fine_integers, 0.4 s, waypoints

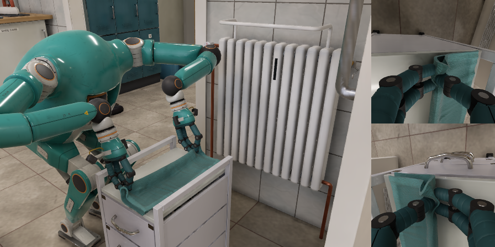R 486 -243 538, 40 -7 -92, -90 16 -40, 0, tips 0 -7 142, 12 8 145, -12 8 144. L 539 54 538, 40 -7 -92, 90 -15 40, 0, tips 0 11 145, 12 -4 146, -12 -2 146. Camera 1043 -821 1076, -48 78 -40, 86 51 -2
48590,-24336,53793,-18253,21745,-4539,0,0,-669,14227,1151,834,14471,-1152,825,14432,53920,5404,53849,21328,18167,3771,0,0,1087,14492,1151,-364,14607,-1151,-206,14613

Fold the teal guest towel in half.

47617,-24266,53082,-18125,21784,-4698,0,0,1438,12985,1151,-945,13546,-1152,-918,13546,53202,5562,53293,21202,18037,4009,0,0,-1859,12725,1151,1897,13340,-1152,2047,13290
